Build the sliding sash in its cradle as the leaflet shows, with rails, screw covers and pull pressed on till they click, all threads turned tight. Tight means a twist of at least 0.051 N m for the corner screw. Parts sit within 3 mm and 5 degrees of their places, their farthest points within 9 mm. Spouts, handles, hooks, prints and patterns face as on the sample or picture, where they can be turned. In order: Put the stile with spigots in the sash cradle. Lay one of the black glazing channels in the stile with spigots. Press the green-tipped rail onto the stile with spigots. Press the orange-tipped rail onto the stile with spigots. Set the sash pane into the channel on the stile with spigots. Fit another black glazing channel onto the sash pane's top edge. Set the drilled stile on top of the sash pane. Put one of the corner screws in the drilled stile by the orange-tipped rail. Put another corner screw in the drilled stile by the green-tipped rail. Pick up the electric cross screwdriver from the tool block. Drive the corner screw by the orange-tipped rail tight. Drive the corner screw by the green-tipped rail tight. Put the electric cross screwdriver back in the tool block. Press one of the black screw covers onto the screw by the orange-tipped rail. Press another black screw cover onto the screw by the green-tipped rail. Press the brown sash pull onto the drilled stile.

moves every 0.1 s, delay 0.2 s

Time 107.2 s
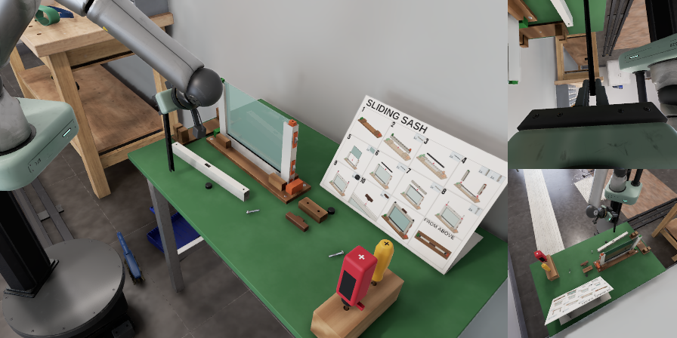C539 R438623467445550567422499437011e399539438

R499511501502500502500
R506511493500500500500
R513510485497500498500
R519514476495500496500
R523518470494500495500
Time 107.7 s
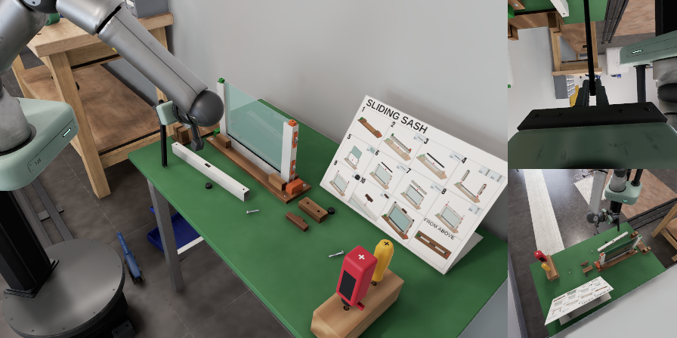C539 R437628468442540571423500436011e403545435

R525522468493500494500
R525525469492500494500
R524529471492500494500
R523532473493500494500
R521534475493500494500
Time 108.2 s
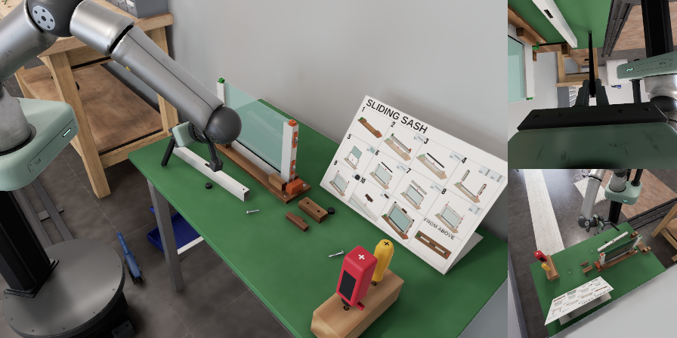C539 R449638453446552566423500436011e409555431

R519536477492500494500
R517539480492500494500
R515541483493500494500
R512542486493500494500
R510542488493500493500
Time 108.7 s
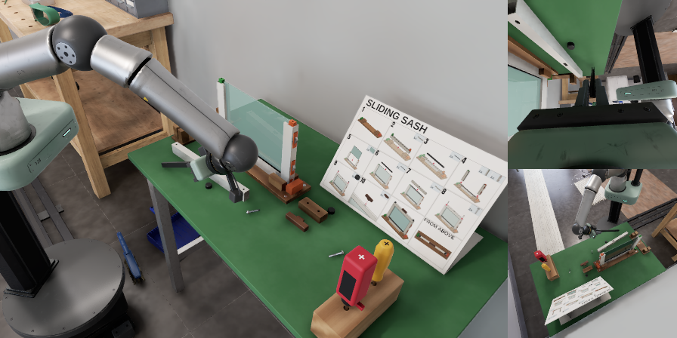C539 R460657439452566558423499436011e416570428

R507536492493500494500
R505530494494500495500
R503524496495500496500
R502519497496500496504
R501510499497500497500
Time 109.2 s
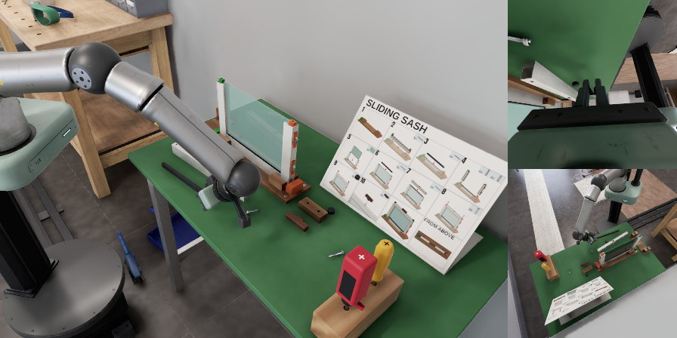C539 R465676434458575551423500436011e419581427

hold
hold
R500500500
hold
hold
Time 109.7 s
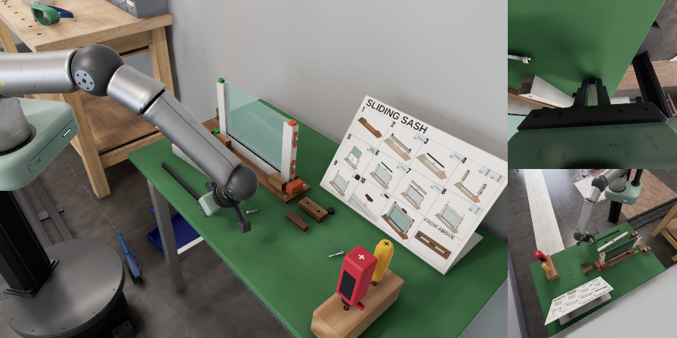C539 R466683433461579547423500436015e419582428

R502491498499500500500
R503482496498500499500
R501482499494500495500
R497487503490500491522
R494488508487500489500
R491489511486500489500
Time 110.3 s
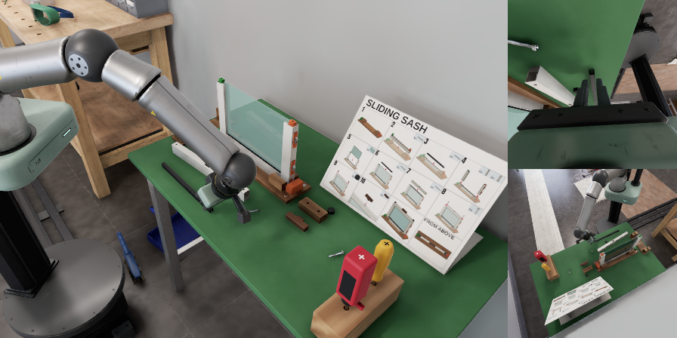C539 R466677432466584541423500436015e418575430

R488491515486500489500
R486492516486500489500
R485493518486500489500
R484495520486500489500
R483496520486500489500
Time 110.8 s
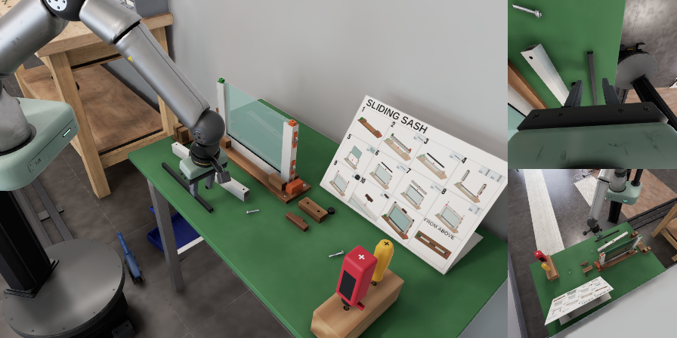C539 R461672439484597520423500436037e409550444

R483498520486500489500
R484500519486500489500
R486501518486500489500
R487503516486500489500
R489504513486500489500
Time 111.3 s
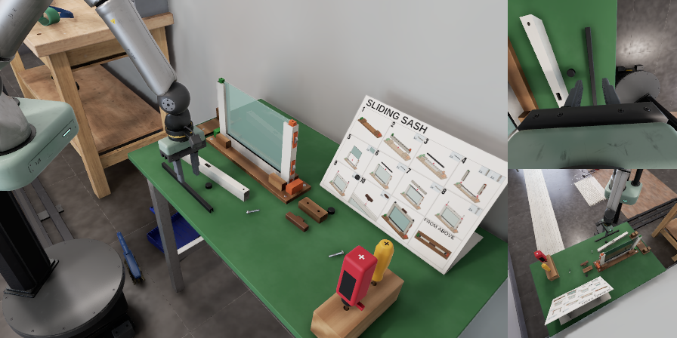C539 R451670450505600493423500436037e399537466

R492505510487500490500
R495505507489499491500
R498504504492499493500
R499503501494500496500
R500502500497500498500
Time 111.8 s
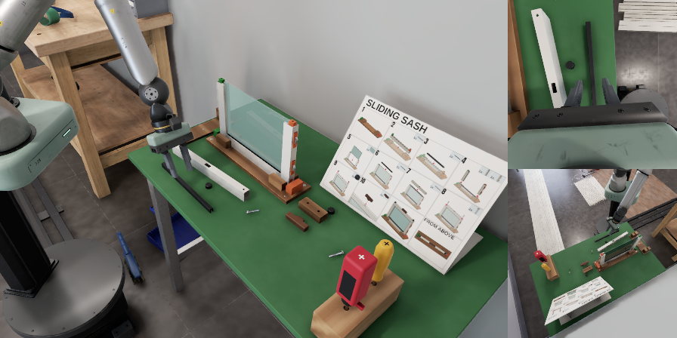C539 R446672456526591469423500436037e391540496

hold
hold
hold
R501509499
R502517497
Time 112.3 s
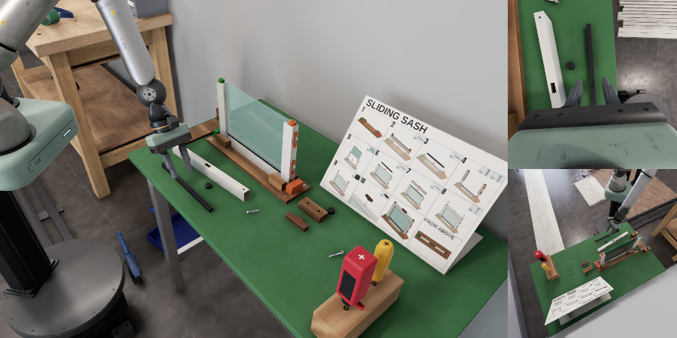C539 R446673456529589465423500436037e390544504

R503518496
R503515497
R502513498
R501511498
R500506498
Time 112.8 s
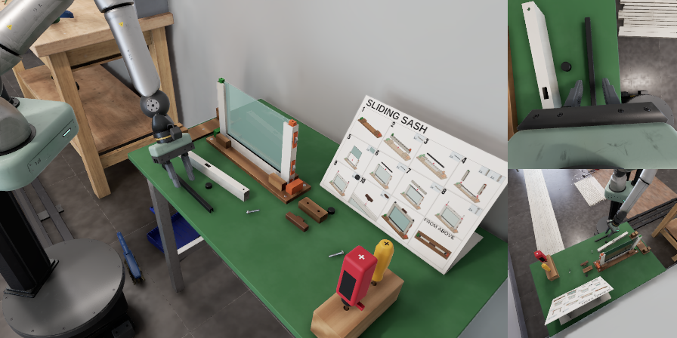C539 R447681455529589465423500436037e395549503

R501502500
hold
R500500500500500500494
hold
R500500500500500500494
